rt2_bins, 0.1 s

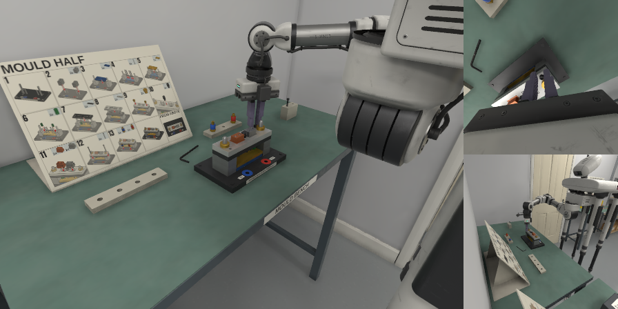R 604 -162 100, 1 1 -100, -36 -93 -1, 14. Base. Camera 138 403 418, 60 -62 -51, -70 -71 4

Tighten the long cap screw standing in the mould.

0 129 129 128 128 128 163 224 128 128 128
